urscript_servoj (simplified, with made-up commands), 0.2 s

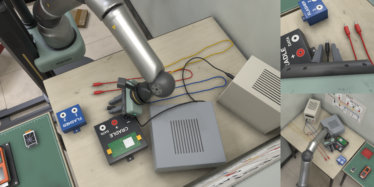R joints 57 41 -17 76 -22 95 -47, 127 -508 16, -65 27 -71, 38 92 0, 23. Torso joints 279. Base. Camera 80 -816 757, 19 38 -90, 91 -42 1
servoj([0.9990, 0.7180, -0.3026, 1.3192, -0.3880, 1.6561, -0.8178])
rq_move(201)
set_torso([0.279])
set_base([0.000, 0.000, 0.0000])

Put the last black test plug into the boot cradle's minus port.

servoj([0.9990, 0.7196, -0.3021, 1.3209, -0.3869, 1.6526, -0.8165])
rq_move(255)
set_base([0.000, 0.000, -0.0002])
